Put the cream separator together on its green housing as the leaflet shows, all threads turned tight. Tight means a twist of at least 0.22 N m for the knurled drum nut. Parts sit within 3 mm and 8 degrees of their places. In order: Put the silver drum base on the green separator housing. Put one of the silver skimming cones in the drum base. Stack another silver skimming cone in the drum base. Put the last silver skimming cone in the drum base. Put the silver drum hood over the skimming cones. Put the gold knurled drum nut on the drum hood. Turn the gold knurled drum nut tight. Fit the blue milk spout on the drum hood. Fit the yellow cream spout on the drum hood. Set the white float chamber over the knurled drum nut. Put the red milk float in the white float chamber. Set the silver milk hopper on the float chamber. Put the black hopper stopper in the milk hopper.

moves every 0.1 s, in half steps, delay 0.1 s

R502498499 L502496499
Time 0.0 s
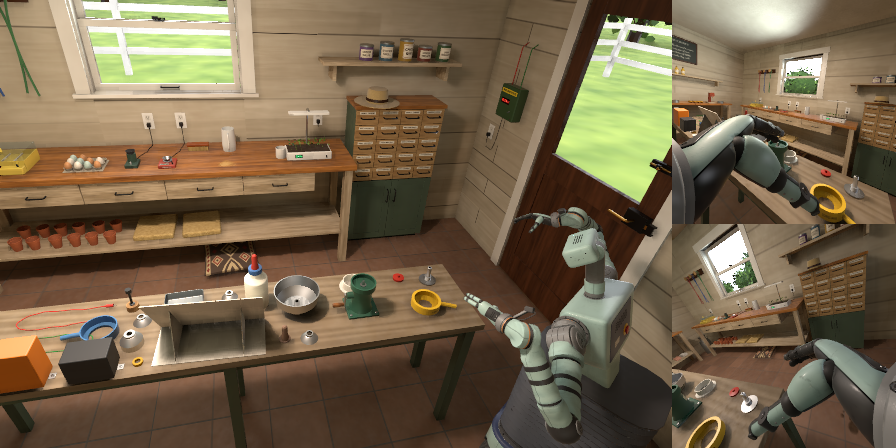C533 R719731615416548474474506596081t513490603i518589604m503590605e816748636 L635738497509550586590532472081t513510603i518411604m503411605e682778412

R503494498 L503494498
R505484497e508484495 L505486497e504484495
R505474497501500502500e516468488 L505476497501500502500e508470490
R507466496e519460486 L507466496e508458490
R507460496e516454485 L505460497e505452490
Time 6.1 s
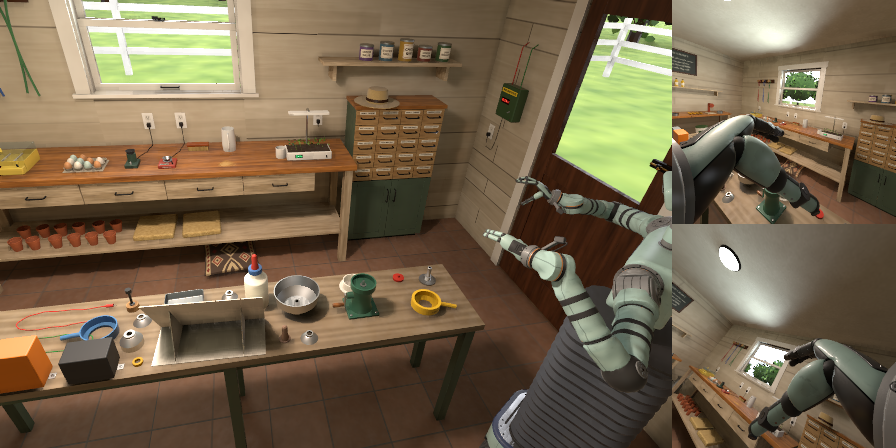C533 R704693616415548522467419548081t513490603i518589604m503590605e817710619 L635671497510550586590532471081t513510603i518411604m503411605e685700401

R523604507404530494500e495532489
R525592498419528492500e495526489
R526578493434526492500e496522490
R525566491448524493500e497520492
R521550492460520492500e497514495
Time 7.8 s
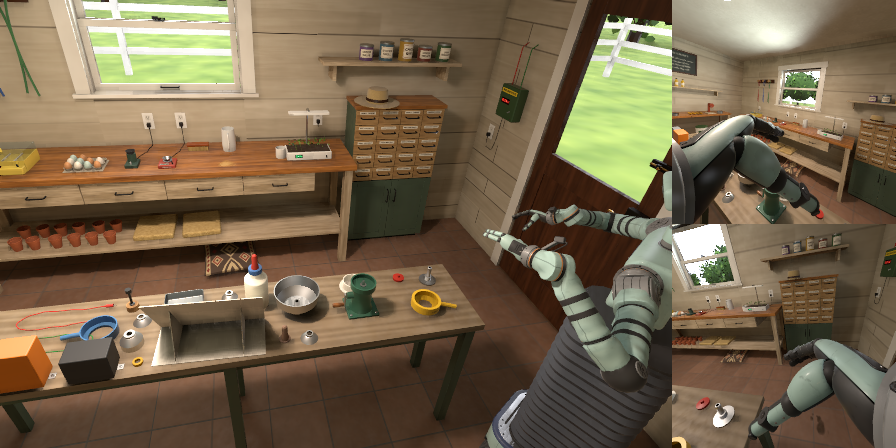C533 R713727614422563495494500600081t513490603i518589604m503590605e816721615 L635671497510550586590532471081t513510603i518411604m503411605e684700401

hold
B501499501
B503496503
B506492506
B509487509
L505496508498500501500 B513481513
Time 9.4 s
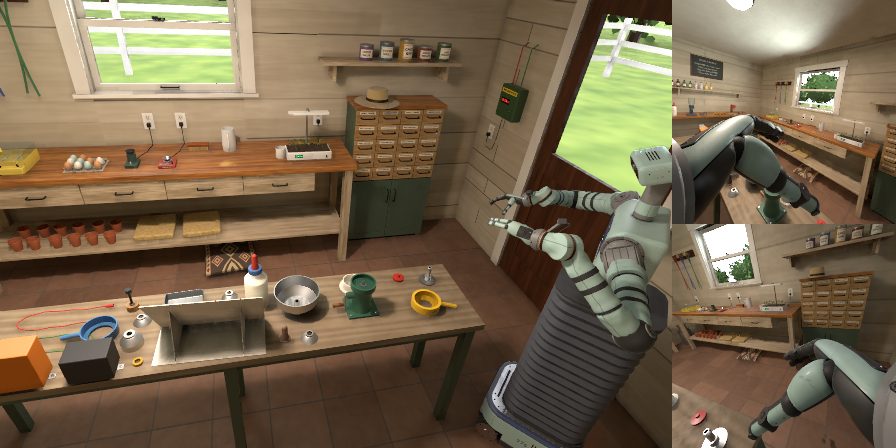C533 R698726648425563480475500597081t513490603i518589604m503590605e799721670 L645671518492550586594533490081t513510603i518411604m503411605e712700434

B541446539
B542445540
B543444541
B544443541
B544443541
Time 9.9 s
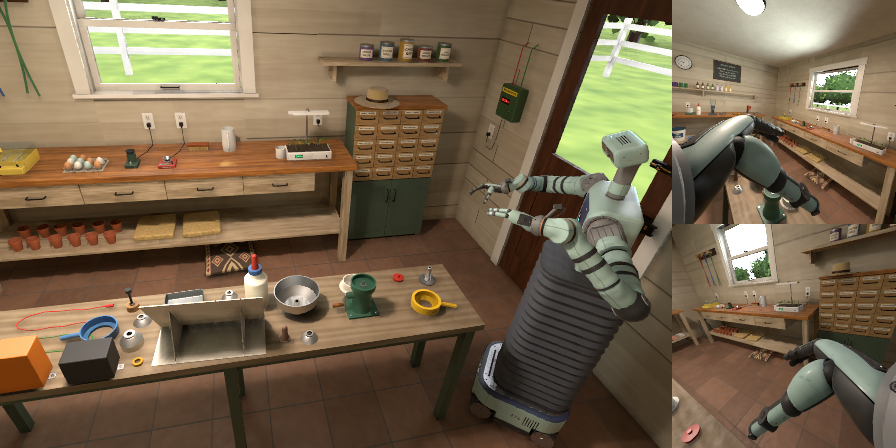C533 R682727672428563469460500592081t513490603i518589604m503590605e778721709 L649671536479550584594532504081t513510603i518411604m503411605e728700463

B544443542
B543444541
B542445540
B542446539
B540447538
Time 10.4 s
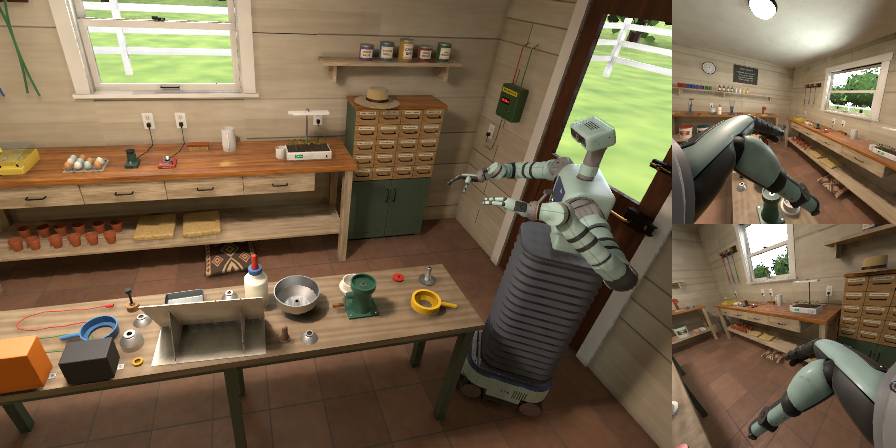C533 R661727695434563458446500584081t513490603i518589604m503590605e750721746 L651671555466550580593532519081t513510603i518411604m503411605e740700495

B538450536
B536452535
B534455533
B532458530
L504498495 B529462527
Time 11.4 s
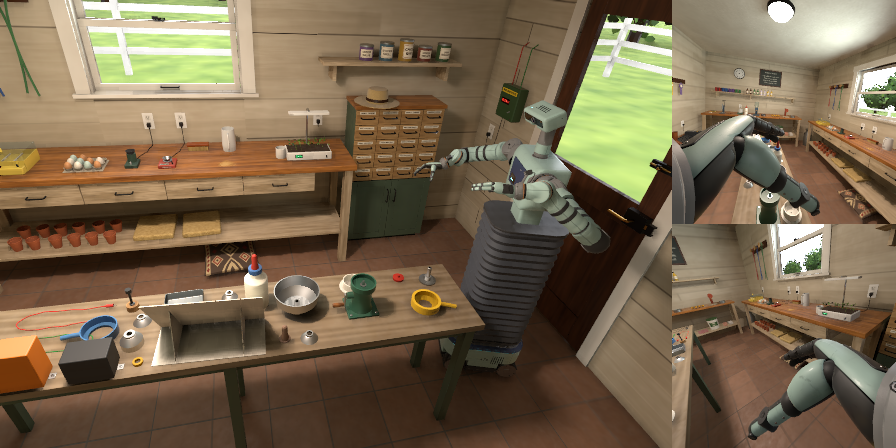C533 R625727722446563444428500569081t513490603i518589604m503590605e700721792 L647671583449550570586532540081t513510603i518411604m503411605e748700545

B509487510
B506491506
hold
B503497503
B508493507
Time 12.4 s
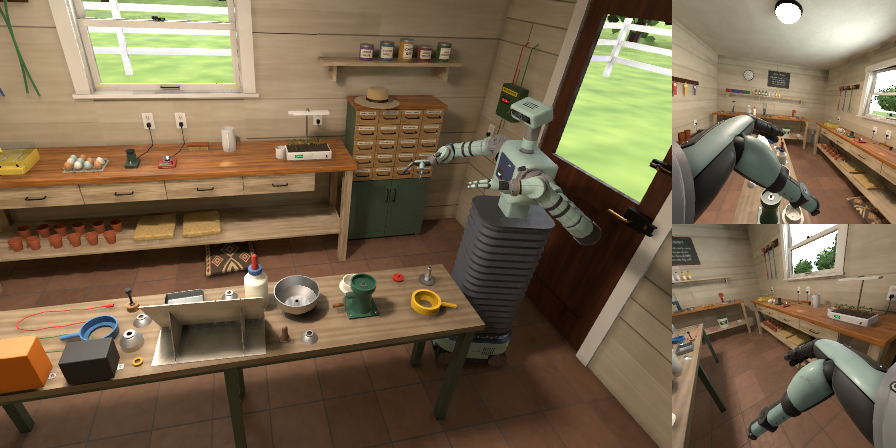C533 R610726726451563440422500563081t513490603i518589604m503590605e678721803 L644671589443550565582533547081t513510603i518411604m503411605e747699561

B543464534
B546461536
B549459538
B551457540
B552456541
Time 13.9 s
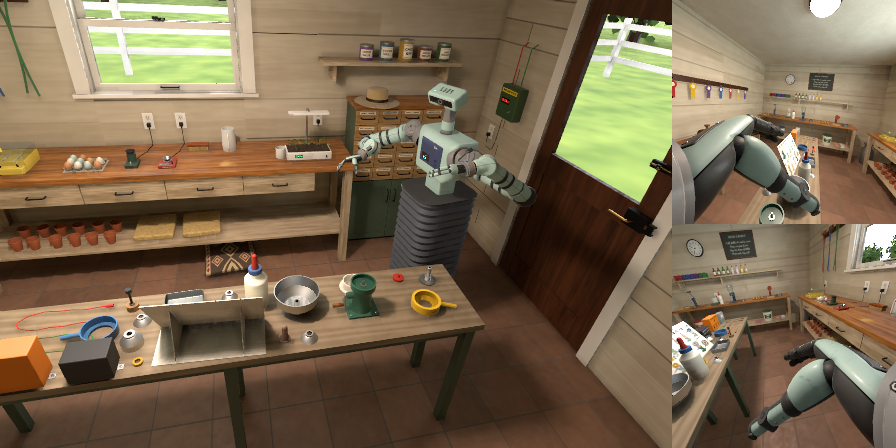C533 R524727725479563425404500528081t513490603i518589604m503590605e557721822 L608671612422550537557532575081t513510603i518411604m503411605e716700627

B510491508
hold
B502498502
B506496504
B511494507
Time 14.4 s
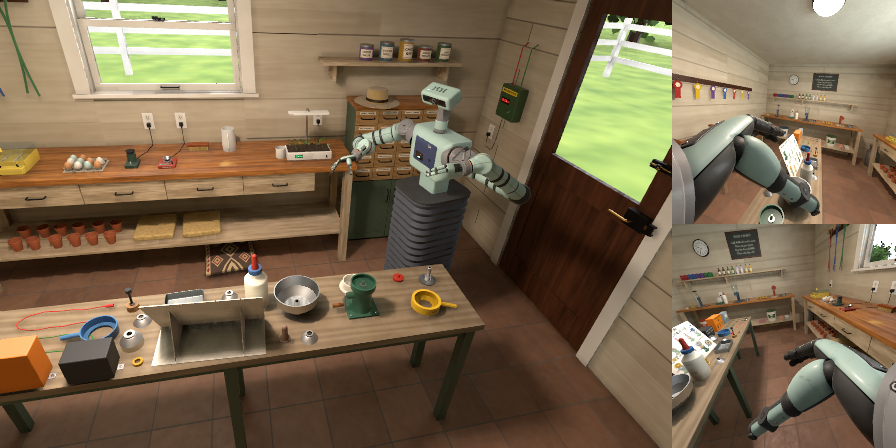C533 R519726723481563424403500525081t513490603i518589604m503590605e548721821 L606671613421550535555532577081t513510603i518411604m503411605e713700631

B515491510
B519488513
B523486515
B527484518
B531482521
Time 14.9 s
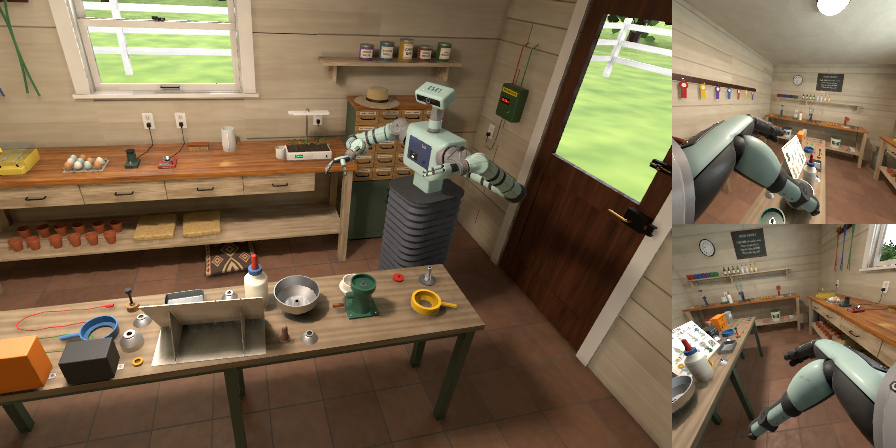C533 R509727719484563424402500521081t513490603i518589604m503590605e535721819 L601671613419550532551532579081t513510603i518411604m503411605e707699635

B535479523
B539477525
B542476528
B545474530
B548472531
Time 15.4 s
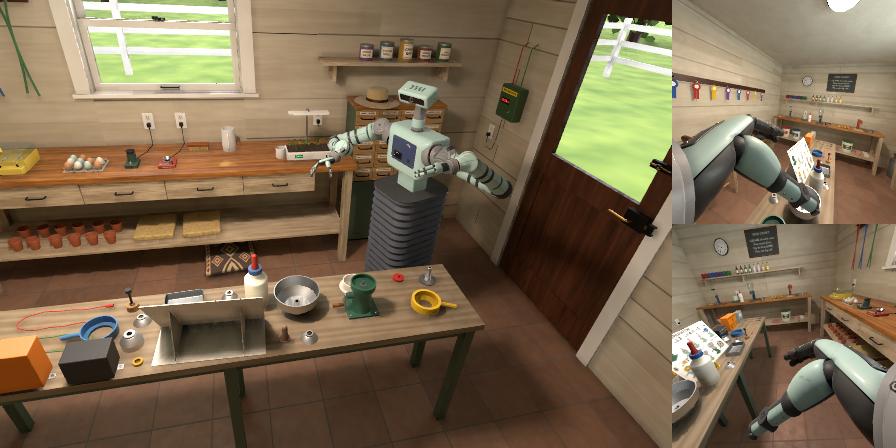C533 R489726708491563423401500511081t513490603i518589604m503590605e505721810 L591671611417550524544533584081t513510603i518411604m503411605e693700643

B551470533
B554469535
B556468537
B558467538
B560466539
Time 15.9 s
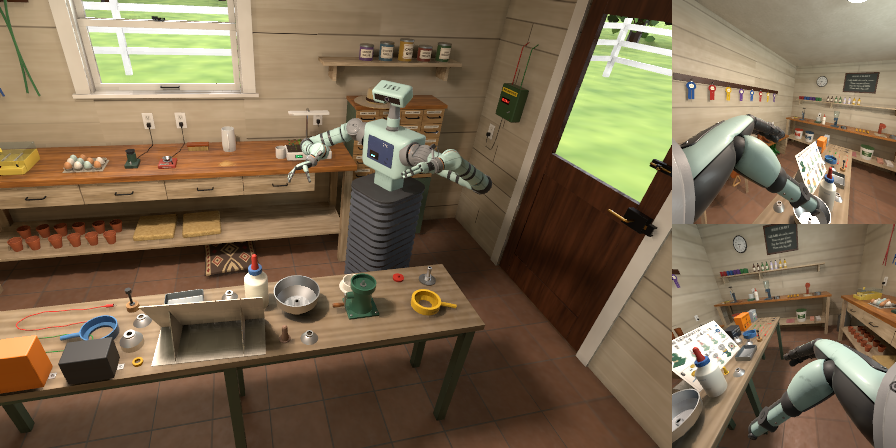C533 R462726690501563422400500498081t513490603i518589604m503590605e465721793 L576671608414550513532533589081t513510603i518411604m503411605e673700653

B561465540
B561464540
B562464541
B564464542
B564464542
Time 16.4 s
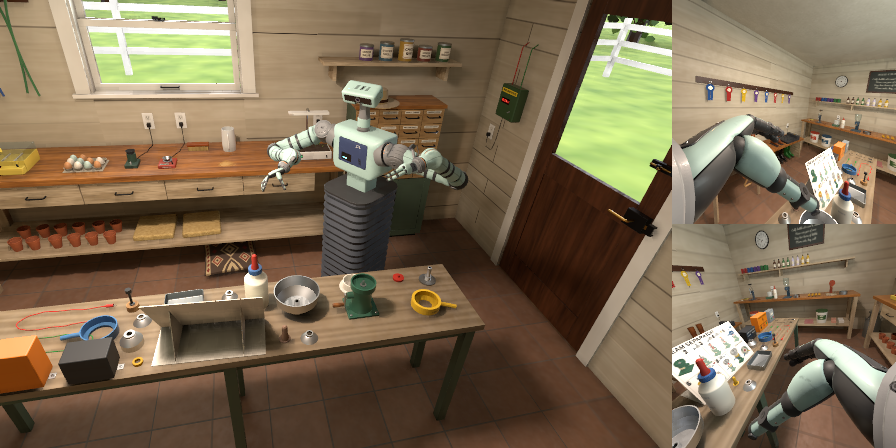C533 R433727665513563423401500483081t513490603i518589604m503590605e420721767 L558671601413550499518532593081t513510603i518411604m503411605e648700660

B563464541
B563464541
B562465540
B561465540
B560466539
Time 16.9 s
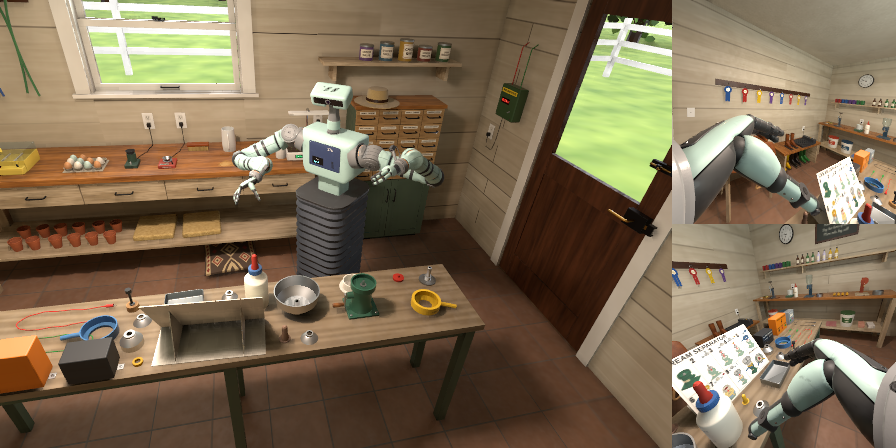C533 R408727634526563426406500467081t513490603i518589604m503590605e380721732 L542671591415550486503532595081t513510603i518411604m503411605e622700664

B558467538
B556468537
B553469535
B551470533
B549472532
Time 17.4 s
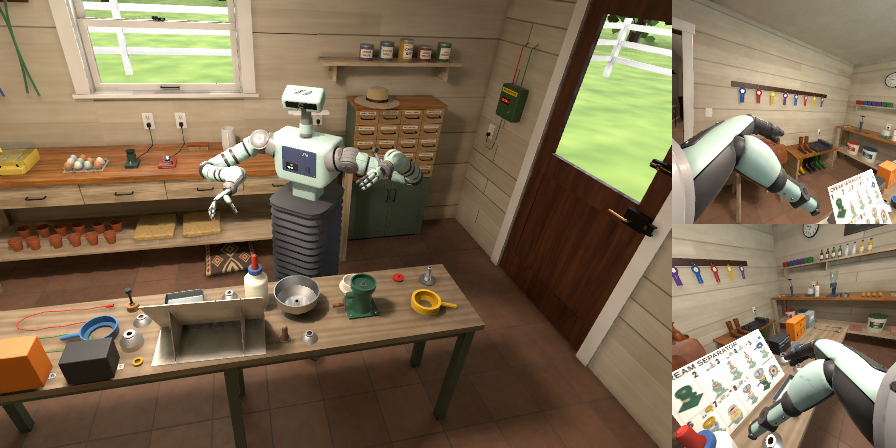C533 R390727603536563431411500454081t513490603i518589604m503590605e348721696 L529671580418550473489532594081t513510603i518411604m503411605e597700664

B546473530
B542475528
B539477526
B536479524
B532481521
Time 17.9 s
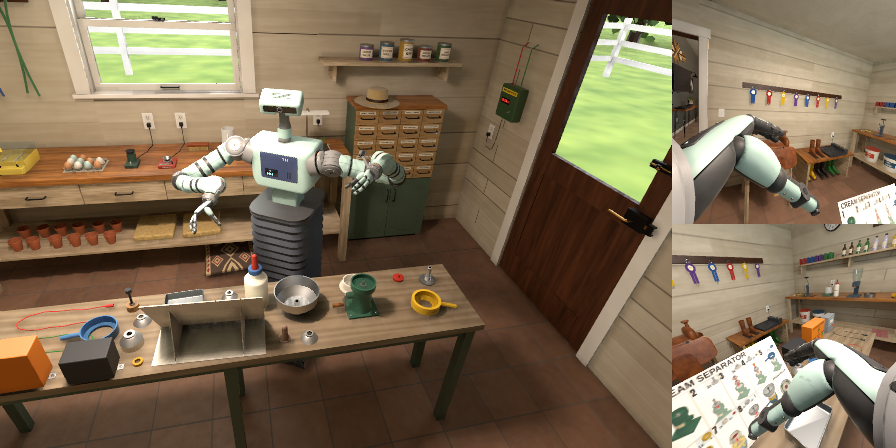C533 R380727577544563435417500444081t513490603i518589604m503590605e326721665 L520671570421550464479532592081t513510603i518411604m503411605e578700661

B528483518
B524486516
B520488513
B516490510
B511493508
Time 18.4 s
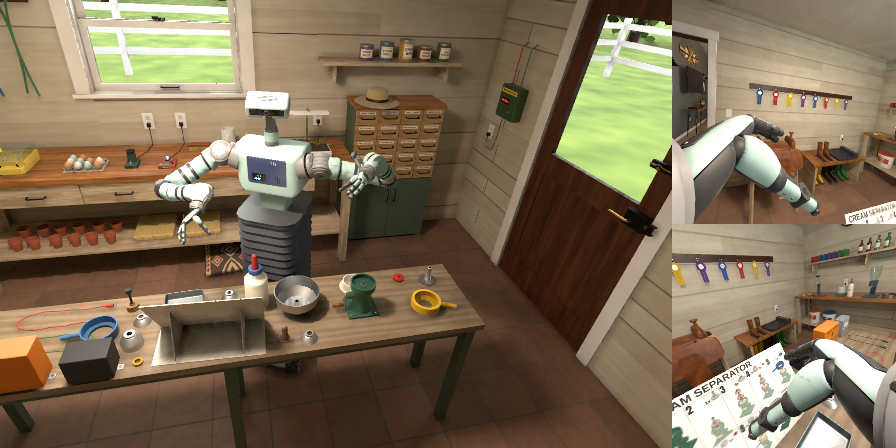C533 R374727560548563439421500438081t513490603i518589604m503590605e314721643 L515671563424550459472532590081t513510603i518411604m503411605e565700658

B507496505
hold
hold
hold
hold
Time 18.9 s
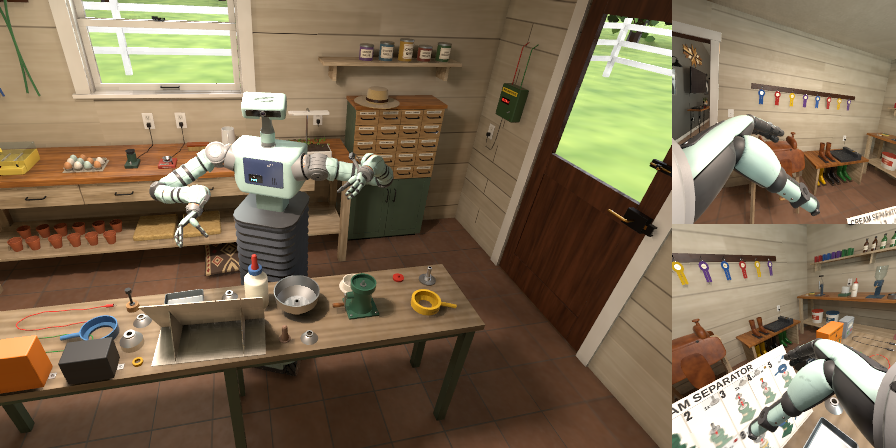C533 R374727557549563439422500437081t513490603i518589604m503590605e313721640 L514671562424550458471532590081t513510603i518411604m503411605e564700658

hold
hold
hold
hold
hold
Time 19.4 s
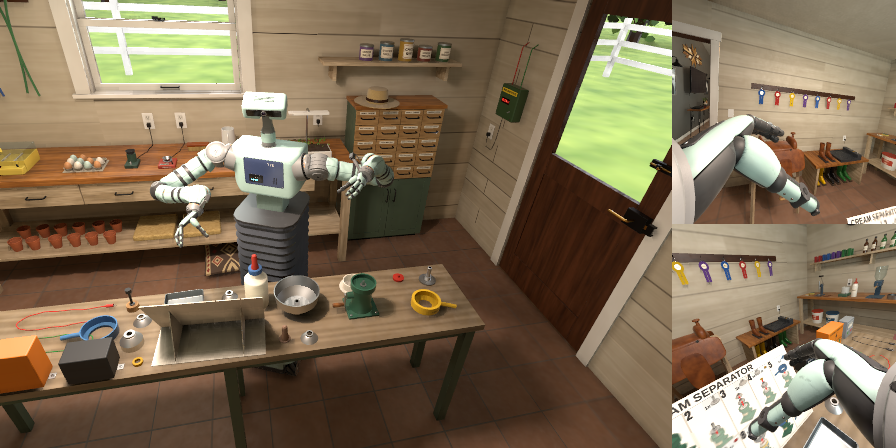C533 R374727557549563439422500437081t513490603i518589604m503590605e313721640 L514671562424550458471532590081t513510603i518411604m503411605e564700658

L523522521503488501500t500498501i500502501m500502500
L550550537506476501500t500493501i500507501m500508500
L564564549506468501500t500489501i500511501m500512500
L570574555507464500500t500488500i500512500m500512500
L575578555510462501500t500488500i500511500m500512500
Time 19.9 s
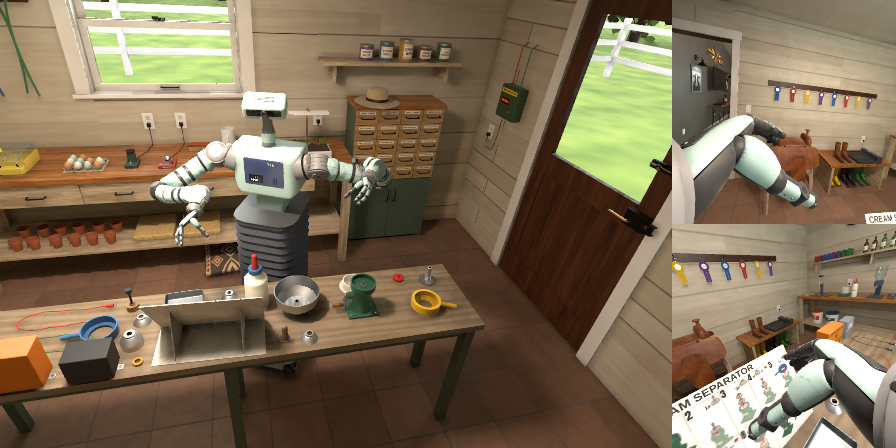C533 R374727557549563439422500437081t513490603i518589604m503590605e313721640 L524681568431551448457529585073t513504605i518419606m503418605e562708669

L574580553510462501500t500488500i500511500m500512500
L574578553509462499500t500496500i500507500
L575578552510462501500t500491500i500504500m500502500
L574580550510462501500t500498500m500502500e440552554
L574580550510462501500t500496500i500504500m500504500e438554544
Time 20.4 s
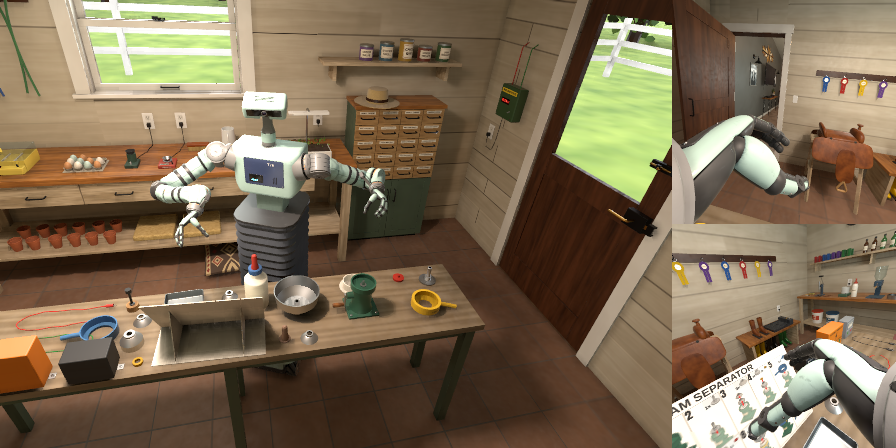C533 R374727557549563439422500437081t513490603i518589604m503590605e313721640 L546704582453555430428523566045t513490605i518432605m503433605e548723692

L575578552508460502500t500495499i500505499m500503499
L575580552509460504500t501483497i500512498m500506499
L574580550508462505500t500499500i500501500m500501500
L574580550508462505500
L576580549508460505500i500495501
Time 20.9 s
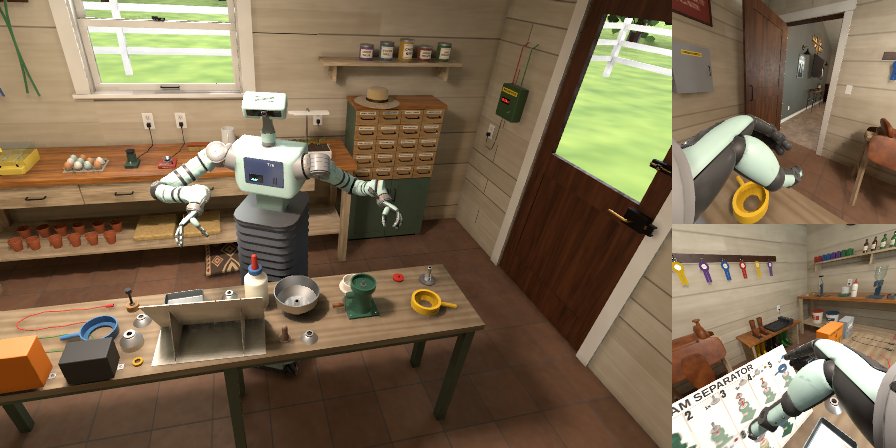C533 R374727558549563439422500437081t513490603i518589604m503590605e313721640 L568727596479559422408516537026t513478603i518441604m504438605e531736701

L575580547508460505500
L575580547506460506500
L578580548506460506500
L578580548506460506500
L576582549506460506500
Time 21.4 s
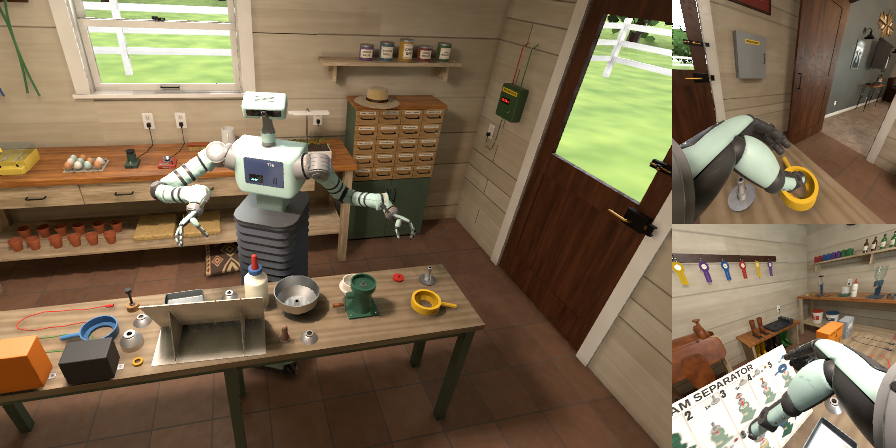C533 R374727558549563439422500437081t513490603i518589604m503590605e313721640 L590750609505563423400510501036t513485604i518436605m503436605e519748697

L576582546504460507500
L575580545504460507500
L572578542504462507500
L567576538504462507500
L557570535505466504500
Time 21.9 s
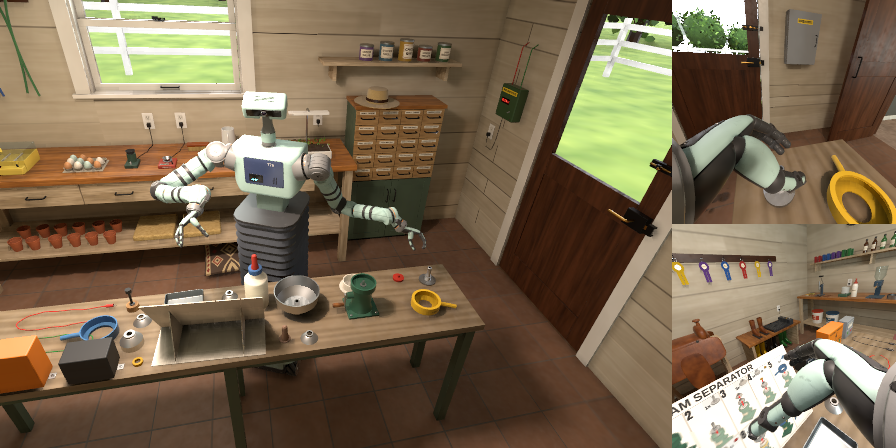C533 R374727558549563439422500437081t513490603i518589604m503590605e313721640 L612774623527567431406503466036t513485604i518436605m503436605e516756685

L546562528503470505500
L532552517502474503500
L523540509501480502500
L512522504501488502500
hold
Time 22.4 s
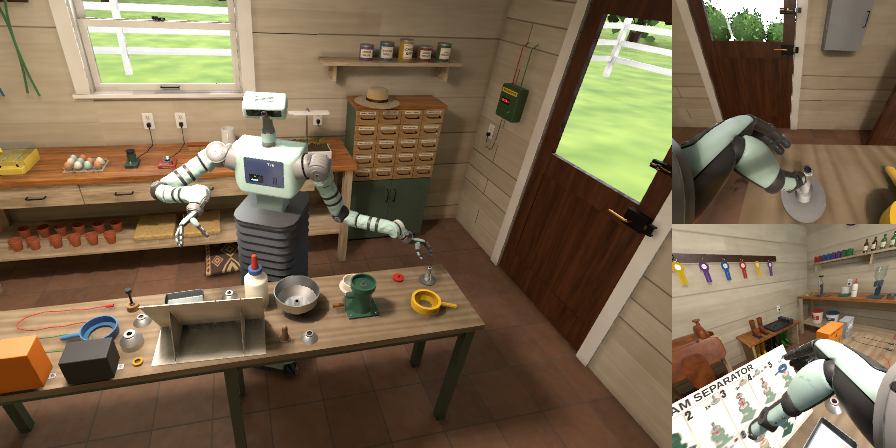C533 R374727557549563439422500437081t513490603i518589604m503590605e313721640 L624791630540570441417500444036t513485604i518436605m503436605e518760671

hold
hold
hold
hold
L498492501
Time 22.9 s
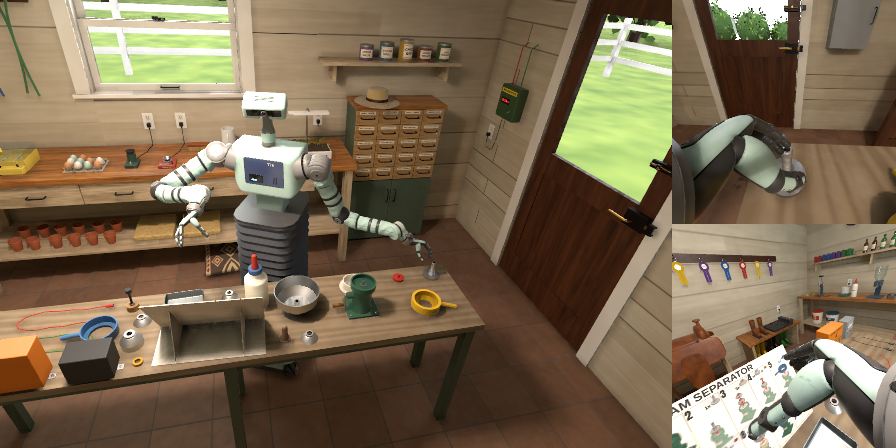C533 R374727557549563439422500437081t513490603i518589604m503590605e313721640 L624792630541571442419500442036t513485604i518436605m503436605e518760669

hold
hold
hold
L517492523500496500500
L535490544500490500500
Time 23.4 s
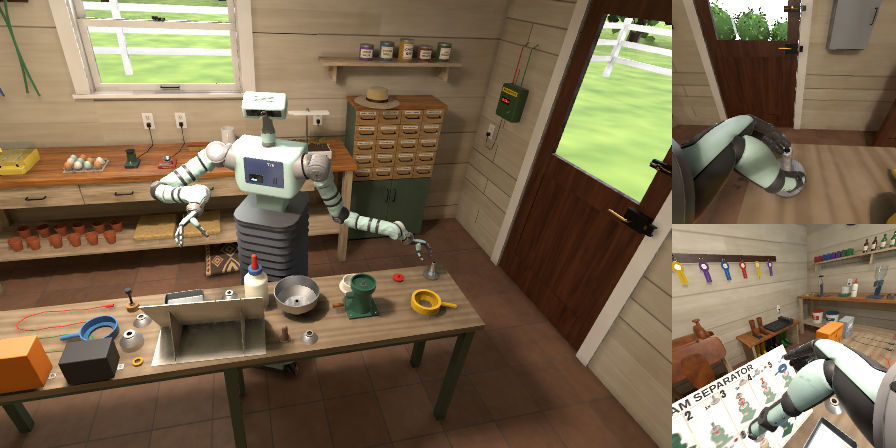C533 R374727557549563439422500437081t513490603i518589604m503590605e313721640 L625791631541571443419500442036t513485604i518436605m503436605e518760669

L535496544500490500500
L524504534500490500500
L513504520
hold
hold
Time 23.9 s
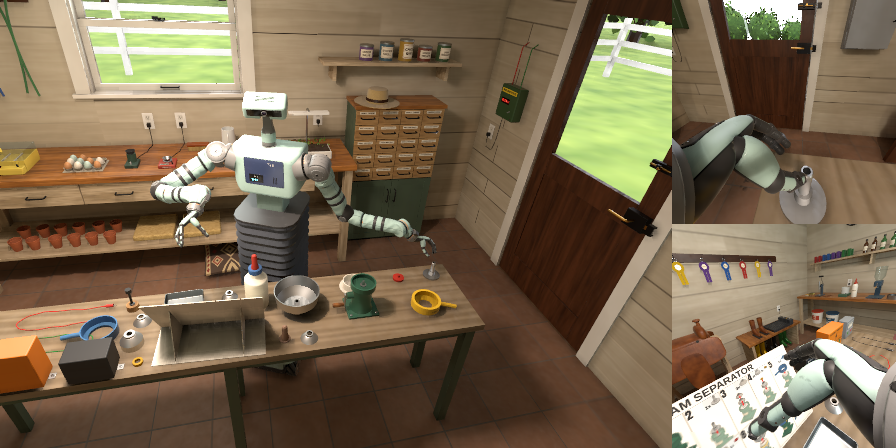C533 R374727558549563439422500437081t513490603i518589604m503590605e313721640 L632792639545571446423500436036t513485604i518436605m503436605e523757670

hold
hold
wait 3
L505512492
L511526484
L514530482
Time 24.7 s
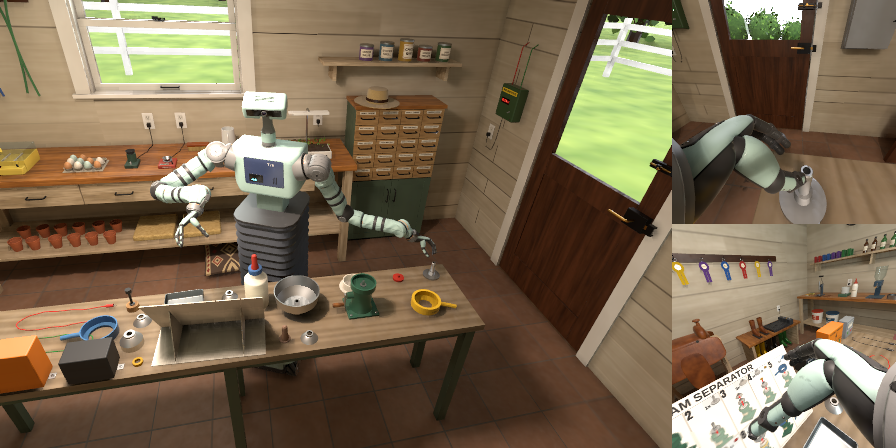C533 R374727558549563439422500437081t513490603i518589604m503590605e313721640 L633794638545571446423500436036t513485604i518436605m503436605e525757667

L512532485
L510528489
L506524491
L504520495
L502516496
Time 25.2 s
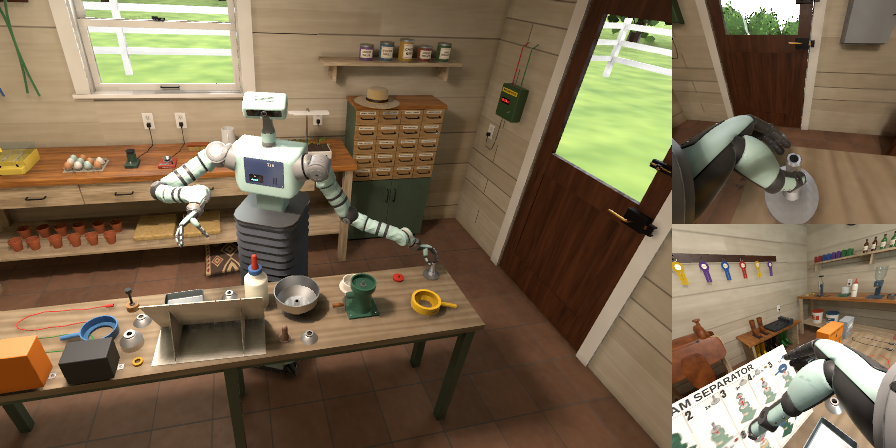C533 R374727557549563439422500437081t513490603i518589604m503590605e313721640 L636802635545571446423500436036t513485604i518436605m503436605e528756663

hold
L498500501
hold
hold
hold
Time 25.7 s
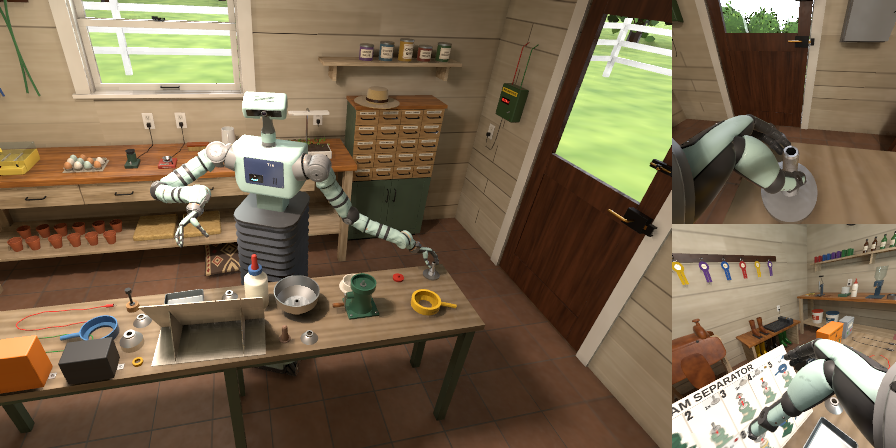C533 R374727557549563439422500437081t513490603i518589604m503590605e313721640 L636805634545571446423500436036t513485604i518436605m503436605e529755661

Ri499500500m500494500
Ri498500500m500472495
Ri496500500m501453477
Ri496500500m501457464
Rm503476467
hold
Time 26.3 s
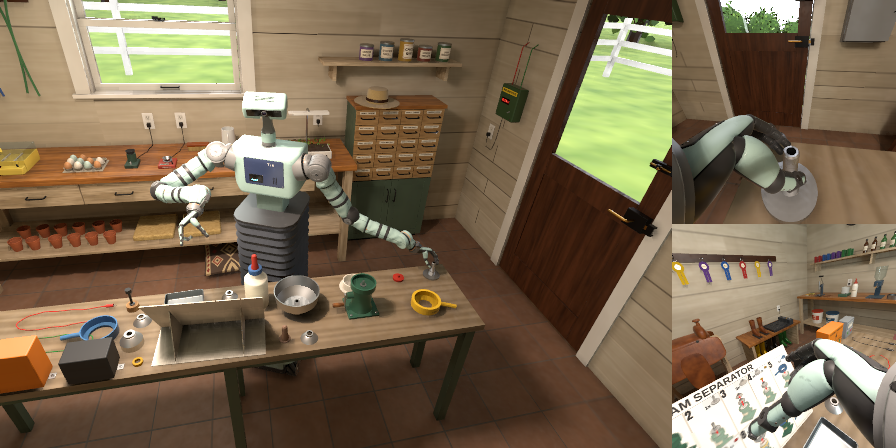C533 R374727557549563439422500437062t513490603i514589604m505540577e313721640 L636805634545571446423500436036t513485604i518436605m503436605e529755661

Rm500498493
Rm500499495
Rt500502501i500497501m500500496 Lt500497500i500503500m500503500
Rt500508501i500491501 Lt500491500i500509500m500508500
Rt500512501i500488501 Lt500493500i500507500m500507500
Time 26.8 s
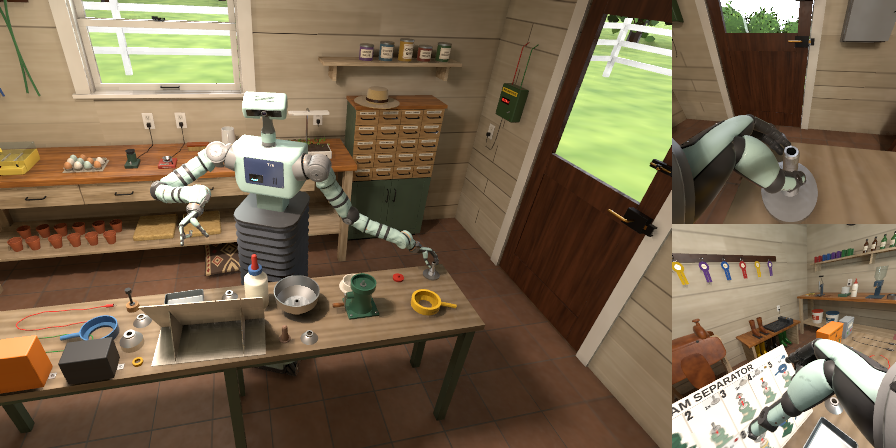C533 R374727557549563439422500437058t513490604i513586605m505537563e313721640 L636805634545571446423500436033t513483604i518438605m503438605e529755661

Rt500512501i500490500 Lt500495499i500503499m500501499
Lt500499500i500502500m500501500
Rt500505499i500494499 Lt500497500i500504500m500504500
Rt500503498i500497499 Lm500504500
Rt500506499i500496500 Lt500496500i500504500m500504500
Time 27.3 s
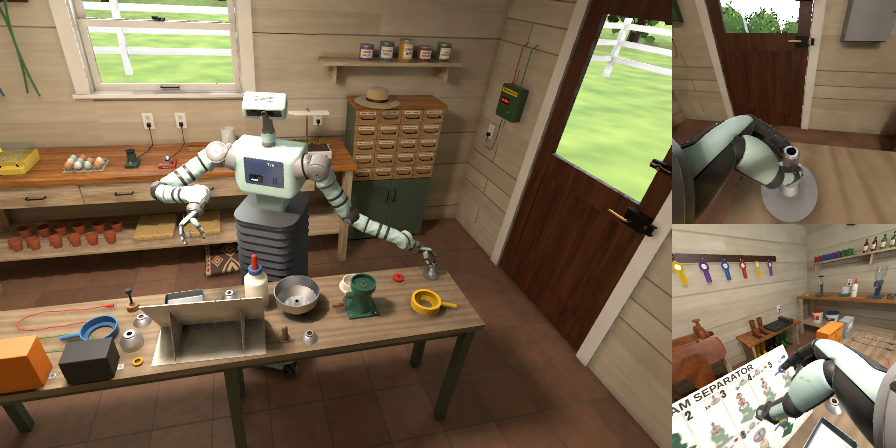C533 R374727557549563439422500437037t513505605i513571606m505537562e313721640 L636805634545571446423500436019t513477604i518446605m504445605e529755661

Rt500501500i500496500 Lt500497499i500501499m500499500
Rt500506500i500491500m500500498 Lt500493498i500504499m500500499
Rt500499500i499500500m501500500 Lt501490497i500506498m500502499
Rt500506500i500497500m501500500
R499502503t499500500i500504500m500500501 L498490501t501490497i499508497m500503499
